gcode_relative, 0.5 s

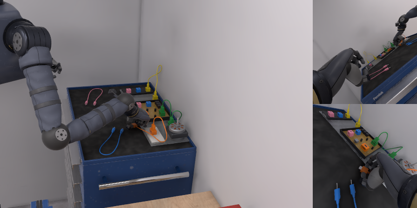R 452 -344 8, 3 23 -97, 100 0 3, 7, tips 20 31 107, 18 61 108, 6 45 63, -10 43 56, -22 42 51. L 367 114 122, 50 -55 -67, -45 50 -74, 8, tips 17 -30 106, 18 -64 108, 6 -43 74, -10 -40 66, -21 -39 60. Base. Camera -522 -1375 841, 65 61 -45, 70 -71 6

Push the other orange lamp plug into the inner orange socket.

T1 G91 G1 X0.2 Y3.2 Z11.6 A0.0 B0.0 C0.0 S0.0
T1 M100 (thumb) -0.6 -9.2 6.0
T1 M100 (index) -1.7 8.7 5.8
T1 M100 (little) -0.5 0.6 -1.1
T2 G91 G1 X0.0 Y0.0 Z0.0 A0.0 B0.0 C0.0 S8.9
